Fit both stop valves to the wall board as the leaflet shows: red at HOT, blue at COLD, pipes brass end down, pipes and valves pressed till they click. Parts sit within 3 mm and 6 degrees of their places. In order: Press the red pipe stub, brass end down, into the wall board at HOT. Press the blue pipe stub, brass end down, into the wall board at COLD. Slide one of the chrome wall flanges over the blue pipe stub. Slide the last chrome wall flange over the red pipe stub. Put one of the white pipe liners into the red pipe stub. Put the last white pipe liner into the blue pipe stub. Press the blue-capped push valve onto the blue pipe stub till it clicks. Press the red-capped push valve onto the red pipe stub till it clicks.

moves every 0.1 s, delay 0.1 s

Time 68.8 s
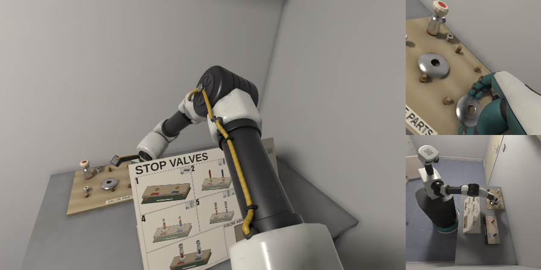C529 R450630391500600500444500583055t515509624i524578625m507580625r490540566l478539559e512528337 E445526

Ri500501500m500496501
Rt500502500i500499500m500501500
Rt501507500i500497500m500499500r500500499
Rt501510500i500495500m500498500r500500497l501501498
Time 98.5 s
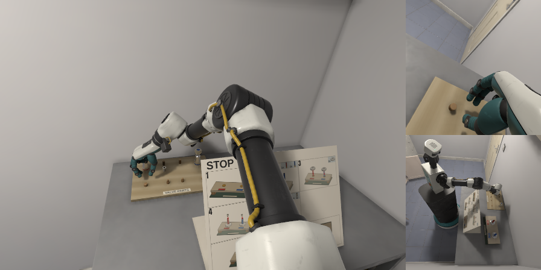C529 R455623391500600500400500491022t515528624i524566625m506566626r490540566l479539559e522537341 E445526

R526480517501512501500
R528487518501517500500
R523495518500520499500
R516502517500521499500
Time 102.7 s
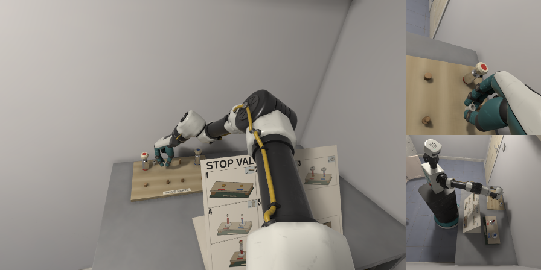C529 R471621407502600501405501532004t516536625i524555626m507555626r490540565l479539558e534539341 E445526

R512488491501480498500
R512489491501479499500
R513489491501479499500
R514489491500479499500
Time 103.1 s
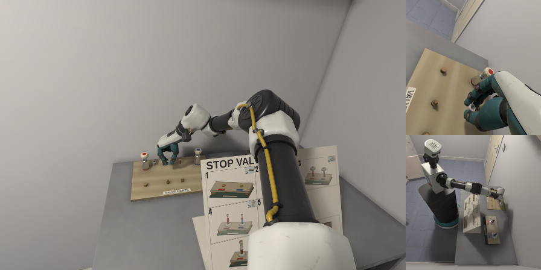C529 R475618404504600503400503505004t516536625i524555626m507555626r490540565l479539558e536539341 E445526

R514489490501479499500
R514490490501479500500
R515489490501479500500
R515489490501479500500
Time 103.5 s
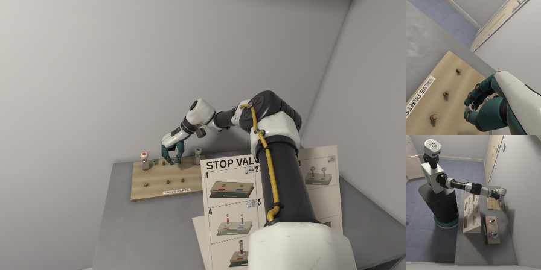C529 R480614401503600505403504477004t516536625i524555626m507555626r490540565l479539558e537540341 E445526

R516489490501479499500
R516490490501479499500
R517490490500480499500
R517490490500480499500
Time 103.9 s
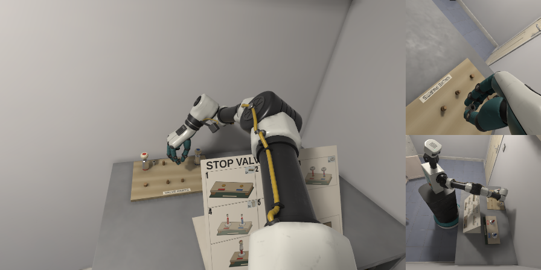C529 R486611398502600508413505451004t516536625i524555626m507555626r490540565l479539558e537540341 E445526

R518491491501479498500
R519492491501479498500
R519492491501479498500
R520493492501479498500
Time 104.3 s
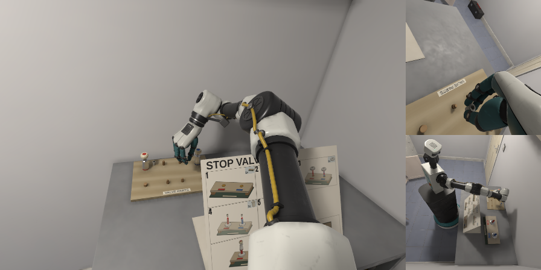C529 R493608396501600509430507429004t516536625i524555626m507555626r490540565l479539558e537540341 E445526

R520493493501479499500
R520494493501480499500
R520495494500479498500
R521495494500479498500
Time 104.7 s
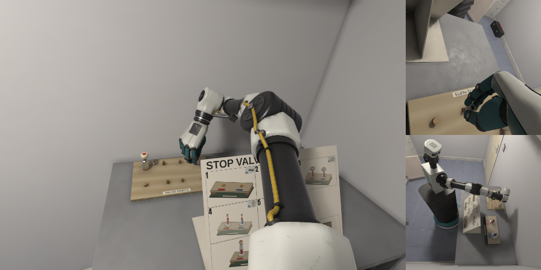C529 R501606394499599511452509413004t516536625i524555626m507555626r490540565l479539558e537540341 E445526

R521496495500479498500
R521496496501480499500
R521496497501479499500
R522497498500479499500
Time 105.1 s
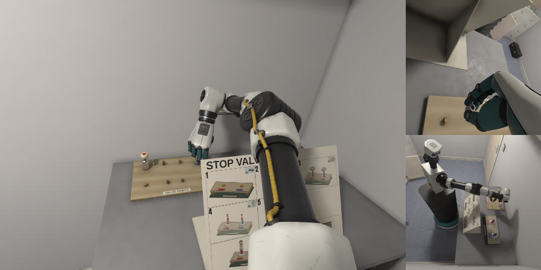C529 R509606393498599511478510403004t516536625i524555626m507555626r490540565l479539558e537540341 E445526

R522498499500479498500
R523499500501479498500
R522499501501479498500
R523500502501479498500
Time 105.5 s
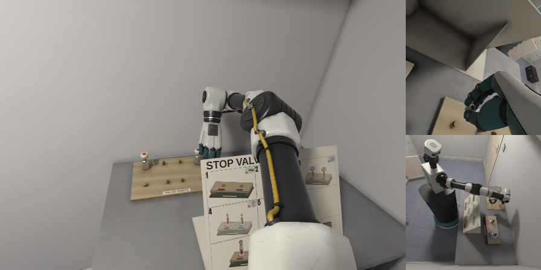C529 R517606394496599511506511401004t516536625i524555626m507555626r490540565l479539558e537540341 E445526

R524500503500480498500
R524500504500480498500
R524499504500479498500
R524498505500479497500
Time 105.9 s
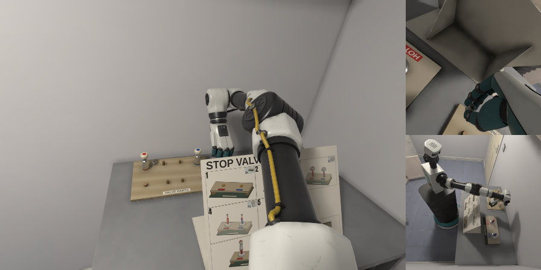C529 R526606396495599510533511406004t516536625i524555626m507555626r490540565l479539558e538540341 E445526

R525495506499479497500
R525494506498480497500
R525493506498480496500
R526492506498480496500
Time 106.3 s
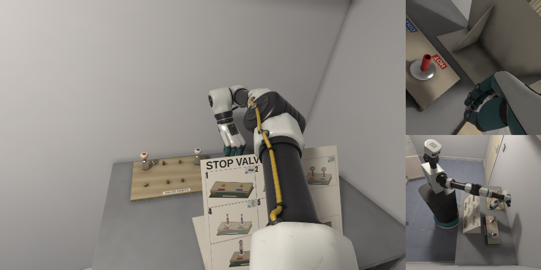C529 R535605399496600507558508419004t516536625i524555626m507555626r490540565l479539558e539540341 E445526

R526491507497480496500
R526491506496480496500
R526492505496480497500
R527493504496480497500
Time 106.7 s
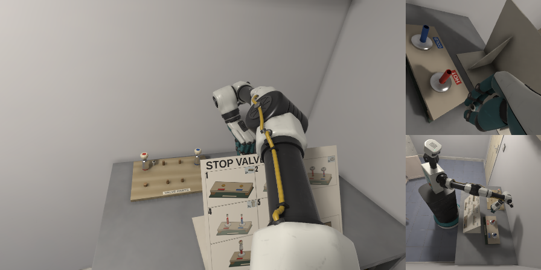C529 R545603402500600502578501438004t516536625i524555626m507555626r490540565l479539558e540540340 E445526

R528495504496481498500
R527497503495481498500
R525498503495481498500
R523499503495480498500
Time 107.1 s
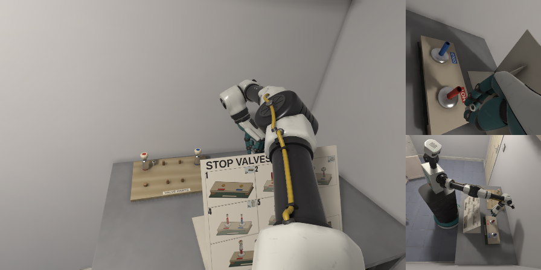C529 R556602404502600495592496460004t516536625i524555626m507555626r490540565l479539558e544539339 E445526

R521499503496481498500
R519500502496482498500
R515503501496485498500
R511505501497488498500
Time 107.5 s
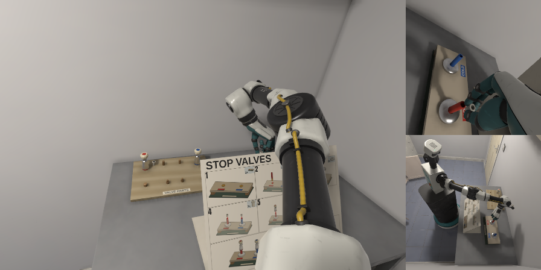C529 R564602406506599490598492484004t516536625i524555626m507555626r490540565l479539558e550539338 E445526

R506504500498493499500
hold
hold
hold
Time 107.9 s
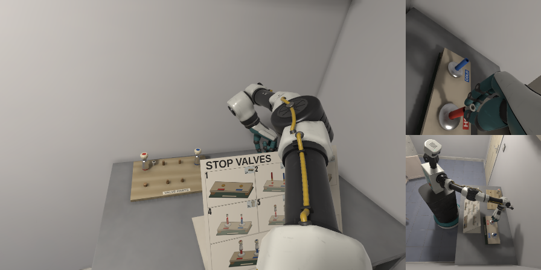C529 R566604407508599488599491493004t516536625i524555626m507555626r490540565l479539558e552540337 E445526

hold
hold
R500498496
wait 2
R501498496
hold
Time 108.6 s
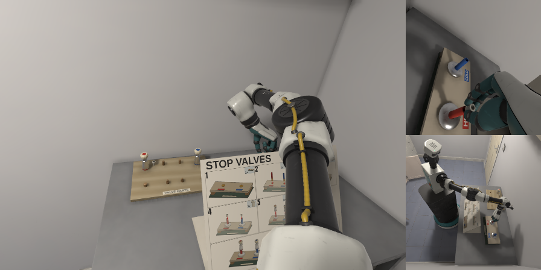C529 R566604407508599488599491493004t516536625i524555626m507555626r490540565l479539558e552540337 E445526

hold
R500499497501500501500
R500501497502500502500
R500502497
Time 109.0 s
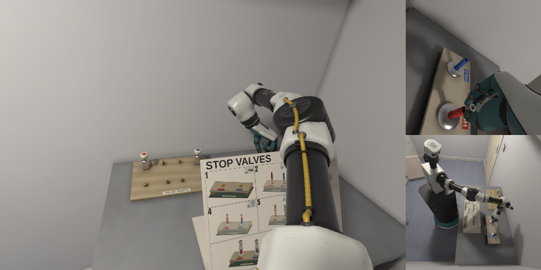C529 R566604407508599489599491493004t516536625i524555626m507555626r490540565l479539558e553540337 E445526

R501502497
R501503497
R500503497
R500502497
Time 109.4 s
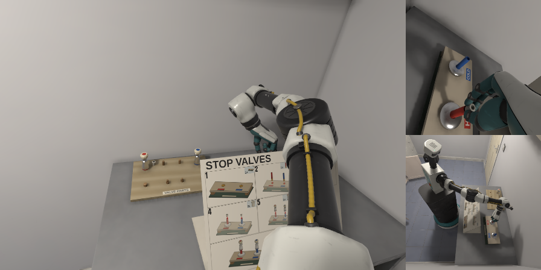C529 R566606407506599490599493493004t516536625i524555626m507555626r490540565l479539558e555541336 E445526

hold
hold
Rt499502500
Rt500501500i500499500m500499500
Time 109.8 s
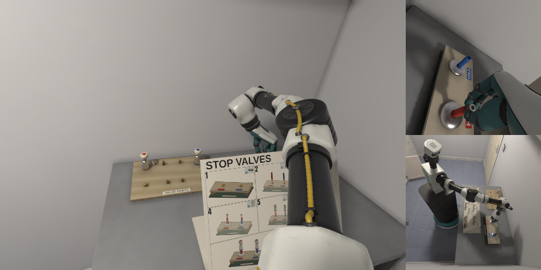C529 R566607407506599490599493493004t516536625i524555626m507555627r490540565l479539558e554541337 E445526

Rt500499500i500501500m500501500
Rt500497500i500504500m500503500
Rt500495500i500506500m500505500
Rt500491499i500511499m500511499r500500501l500500501
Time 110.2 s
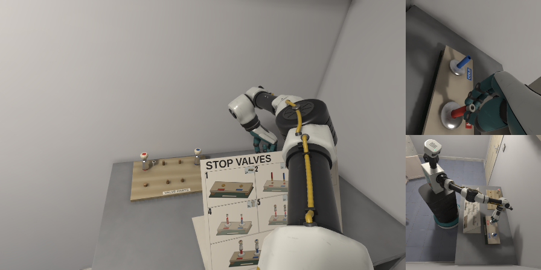C529 R566607407506599490599493493009t515533625i524558626m507557627r490540565l479539558e554541337 E445526

Rt500495500i500507500m500508499
Rt500498500i500504500
hold
hold
Ri500499500m500499500
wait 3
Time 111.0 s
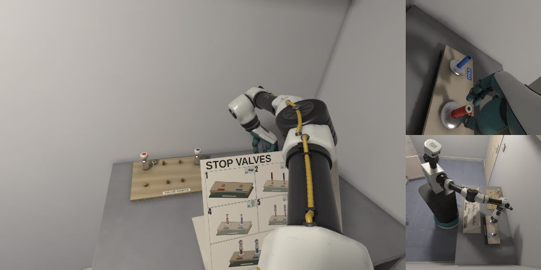C529 R566607407506599490599493493022t515528625i524565626m507565626r490540566l479539559e554541337 E445526

R500497497
R500491497
R500486497
R500488497
hold
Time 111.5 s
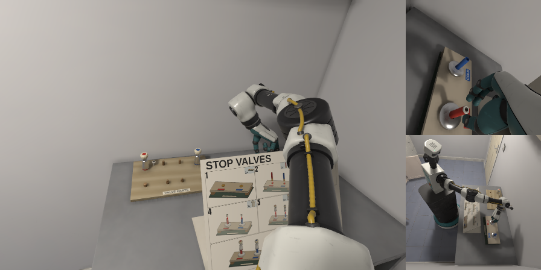C529 R566604407506599490599493493022t515528625i524565626m507565626r490540566l479539559e555541336 E445526

hold
hold
R487493498500494500500
R473489498501488501500
R461485498502482501500
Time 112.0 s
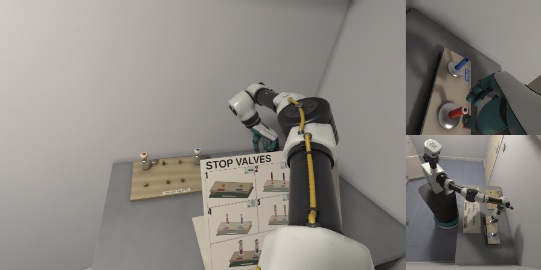C529 R565604407506599490600493494022t515528625i524565626m507565626r490540566l479539559e555540336 E445526

R458486499503480501500
R457489500503479501500
R458494501502479501500
R458499501501479502500
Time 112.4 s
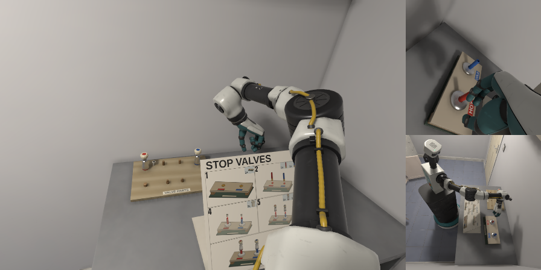C529 R549599407507600495598494520022t515528625i524565626m507565626r490540566l479539559e556535334 E445526

R457503501501479502500
R457505501501479502500
R456506501500478502500
R456505501500478502500
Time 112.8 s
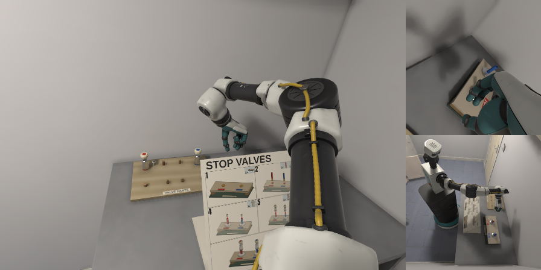C529 R533600409507600498589495546022t515528625i524565626m507565626r490540566l479539559e551530334 E445526

R455505502501479503500
R455505502501479503500
R455506501501479503500
R456507500500478502500
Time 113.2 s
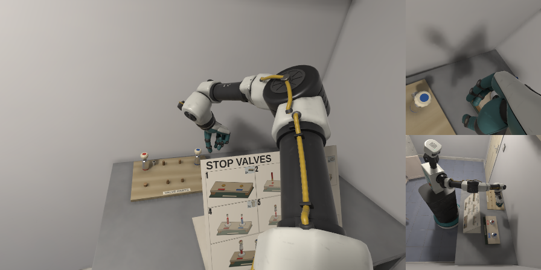C529 R516603410505600500572497569022t515528625i524565626m507565626r490540566l479539559e543526335 E445526

R458508499500479502500
R460509499499479502500
R461511501499479503500
R461514504499478503500
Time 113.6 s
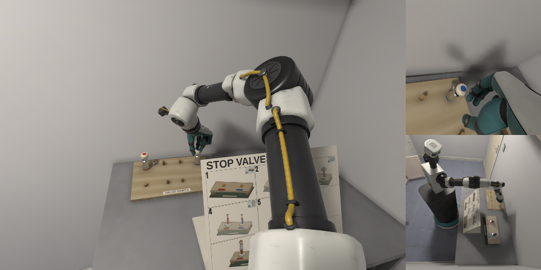C529 R499607410503600500550499587022t515528625i524565626m507565626r490540566l479539559e534523335 E445526

R461517506500478503500
R460518508501478503500
R459517509502479503500
R457515507503479504500
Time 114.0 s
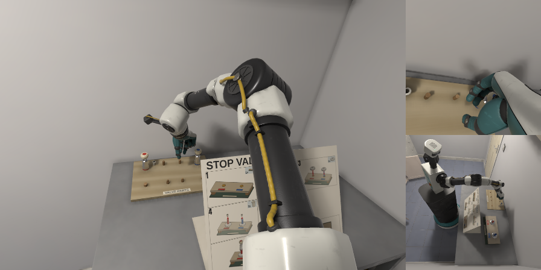C529 R483614413500600499523501597022t515528625i524565626m507565626r490540566l479539559e525525337 E445526

R456512505503479504500
R456508502504480504500
R458506501505482503500
R468506500505486503500
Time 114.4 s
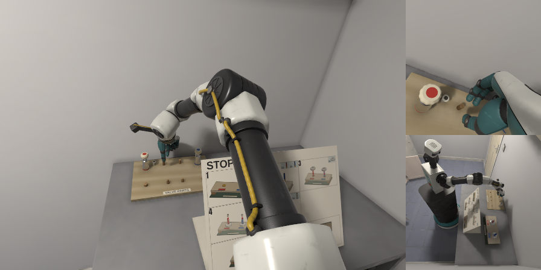C529 R466620415496600501496498600022t515528625i524565626m507565626r490540566l479539559e515530338 E445526

R481507500504492502500
R493504500502496502500
hold
hold
